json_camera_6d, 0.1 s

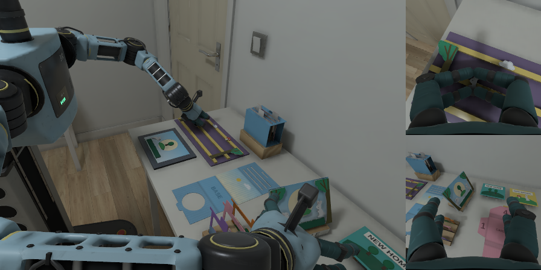R 162 155 392, 61 11 78, 68 42 -60, 112, tips 19 -66 131, 19 66 131, -19 66 131, -19 -66 131. L -12 -61 1088, 38 41 83, 75 38 -54, 0, tips 19 7 109, 19 -7 109, -19 -10 110, -19 9 110. Base. Camera 565, 3 -83 -56
{"right": {"position": [0.162, 0.155, 0.392], "rotation": [0.395, -0.900, -0.182, 0.684, 0.421, -0.595], "gripper": 0.112, "thumb": [0.019, -0.066, 0.131], "index": [0.019, 0.066, 0.131], "middle": [-0.019, 0.066, 0.131], "ring": [-0.019, -0.066, 0.131]}, "left": {"position": [-0.012, -0.061, 1.088], "rotation": [0.539, -0.826, 0.164, 0.750, 0.382, -0.540], "gripper": 0.000, "thumb": [0.019, 0.007, 0.109], "index": [0.019, -0.007, 0.109], "middle": [-0.019, -0.010, 0.110], "ring": [-0.019, 0.009, 0.110]}, "base": [0.000, 0.000, 0.000]}

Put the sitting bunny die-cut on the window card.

{"right": {"position": [0.162, 0.154, 0.392], "rotation": [0.395, -0.900, -0.182, 0.685, 0.421, -0.595], "gripper": 0.112, "thumb": [0.019, -0.066, 0.131], "index": [0.019, 0.066, 0.131], "middle": [-0.019, 0.066, 0.131], "ring": [-0.019, -0.066, 0.131]}, "left": {"position": [-0.012, -0.064, 1.088], "rotation": [0.538, -0.827, 0.164, 0.750, 0.381, -0.540], "gripper": 0.000, "thumb": [0.019, 0.006, 0.108], "index": [0.019, -0.006, 0.108], "middle": [-0.019, -0.007, 0.107], "ring": [-0.019, 0.007, 0.108]}, "base": [0.000, 0.000, 0.000]}
